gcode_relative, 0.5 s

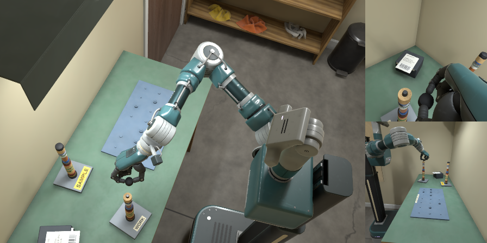R 495 88 277, -13 38 -92, 95 31 0, 12, tips 18 27 107, 17 64 108, 6 45 63, -10 43 56, -22 42 51. Camera 335 460 1332, 3 -52 -85, -97 -22 10

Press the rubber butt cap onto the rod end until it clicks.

G91 G1 X1.6 Y11.8 Z0.5 A0.2 B-0.1 C1.2 S0.0
